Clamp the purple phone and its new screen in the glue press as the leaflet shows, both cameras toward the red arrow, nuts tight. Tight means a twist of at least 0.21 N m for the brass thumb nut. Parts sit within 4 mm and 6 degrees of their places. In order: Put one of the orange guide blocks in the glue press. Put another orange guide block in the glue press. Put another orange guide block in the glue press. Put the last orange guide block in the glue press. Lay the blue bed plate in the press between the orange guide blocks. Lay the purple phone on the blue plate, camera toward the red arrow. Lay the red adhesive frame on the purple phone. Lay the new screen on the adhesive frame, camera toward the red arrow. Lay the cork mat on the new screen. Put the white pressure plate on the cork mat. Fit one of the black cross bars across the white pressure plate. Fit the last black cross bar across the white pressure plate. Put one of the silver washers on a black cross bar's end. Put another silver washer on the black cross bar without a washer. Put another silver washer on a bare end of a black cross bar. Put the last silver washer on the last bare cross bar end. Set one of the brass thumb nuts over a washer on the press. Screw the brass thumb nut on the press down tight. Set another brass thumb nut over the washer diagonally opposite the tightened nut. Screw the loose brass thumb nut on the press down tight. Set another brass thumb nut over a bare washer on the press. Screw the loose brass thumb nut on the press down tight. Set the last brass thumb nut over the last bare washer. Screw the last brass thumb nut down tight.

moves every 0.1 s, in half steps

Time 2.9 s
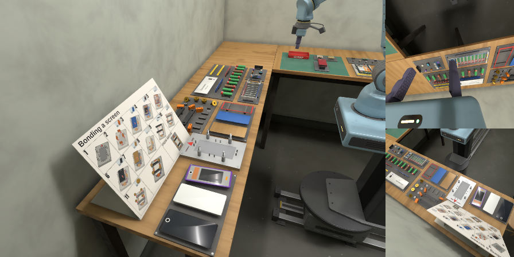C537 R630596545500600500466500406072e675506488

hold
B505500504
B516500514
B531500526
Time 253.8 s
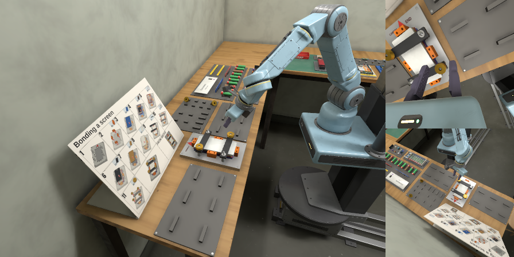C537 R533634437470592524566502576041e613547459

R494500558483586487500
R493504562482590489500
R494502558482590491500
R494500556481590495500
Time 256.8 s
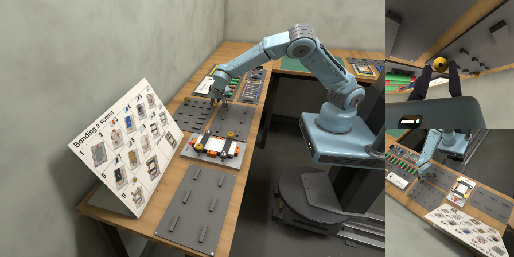C537 R518654504478592532420502440036e595563459

R497514505
R500506502
hold
hold
R500500500500498500487
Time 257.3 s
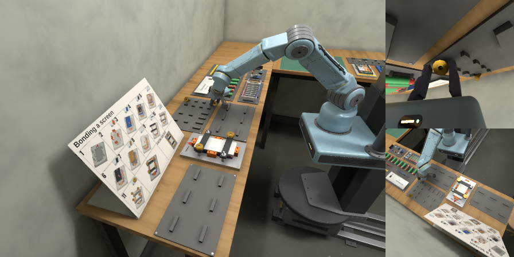C537 R518656504478592532420501440036e594564460

hold
hold
hold
hold
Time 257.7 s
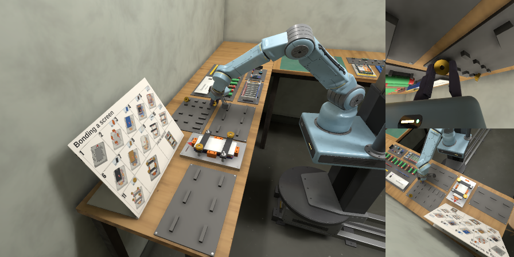C537 R518656504477592531421501439027e594564460

R500500500500500500493
R500500500500500500504
hold
hold
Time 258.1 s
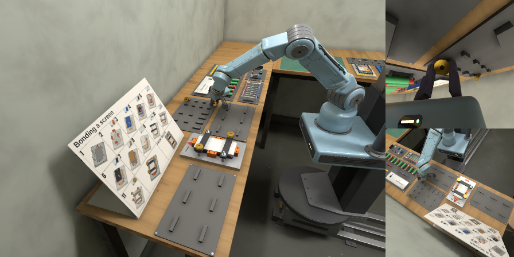C537 R518656504477592531421501439027e594564460

hold
hold
R500474500
R501450496499502498500
R503442472495504497500
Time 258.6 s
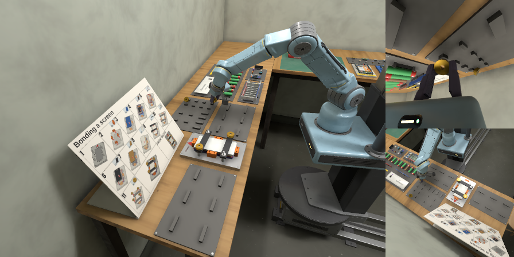C537 R518648503479593531420502440027e596562460

R501450445489506493500
R502464418482510489500
R500478401477512486500
R500488393477514486500
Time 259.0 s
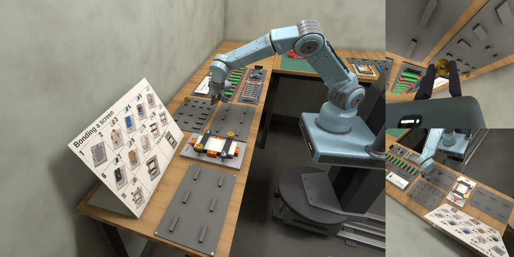C537 R519641484488598519416500446027e599560457

R502488391477514486500
R503488389474512487500
R500488393474512487500
R500490391474514487500
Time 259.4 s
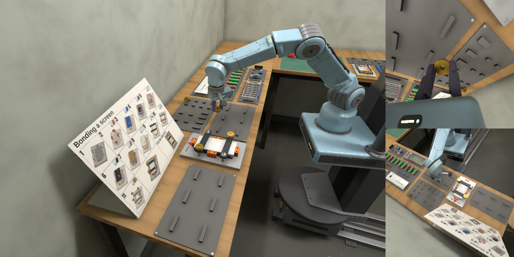C537 R519638460499600501411500455027e598562453

R500494391476512488500
R501494389474512489500
R500494391474514489500
R500496391473514491500
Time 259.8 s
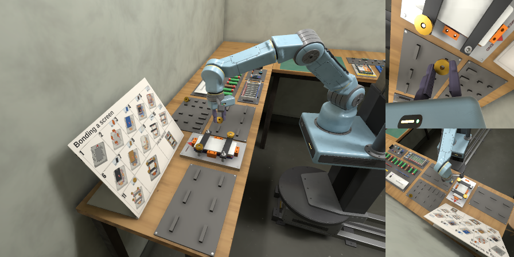C537 R519637436507598482406500465027e596566449

R499500388473512491500
R499498388473512491500
R498500392473514491500
R499506403475512494500
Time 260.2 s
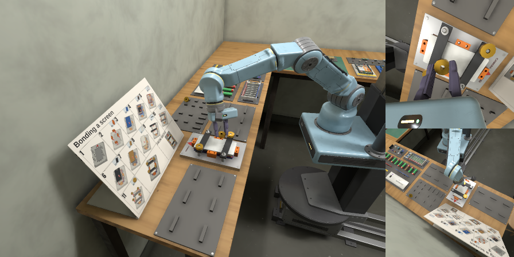C537 R519637412510592462403500474027e594571444

R498514415479510495500
R498514450486506497500
R499510485
R500504502
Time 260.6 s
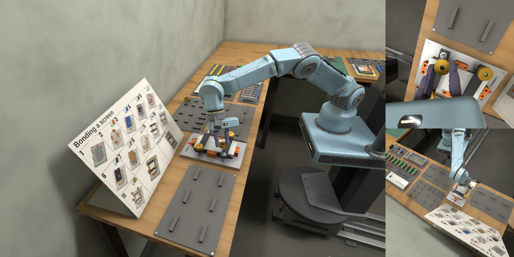C537 R519639403511588454403500477027e592575442

hold
hold
R500500502
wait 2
R500500498
R501502494
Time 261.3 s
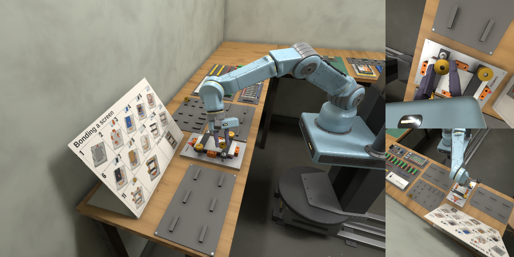C537 R519640403511588454403500477027e592575442

R502502490
R502502490498502500500
R502500490
R502500490498500500500
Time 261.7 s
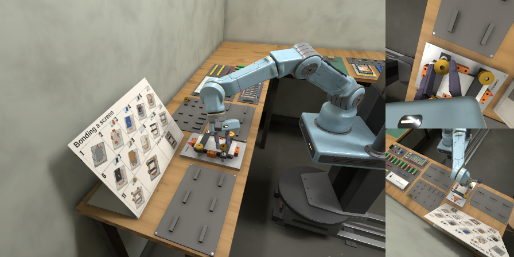C537 R520640400510588453402500478027e592575441

R502502490e504502491
R502502492e505502489
R504504493498500500500
R501506496
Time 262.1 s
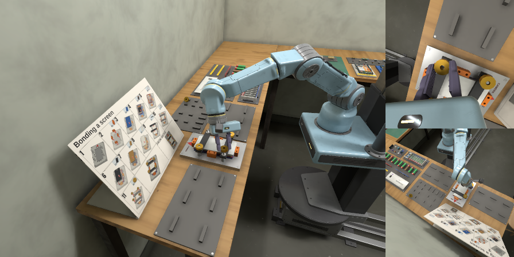C537 R520641399511587452402500478027e593575439

R500508500
R500508500
R500508500
R500510500
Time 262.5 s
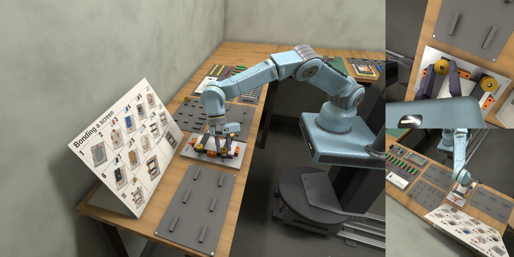C537 R520643399511587452402500478027e593576439

R500508500
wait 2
R498500500500500500511
hold
R496500499
R494496499
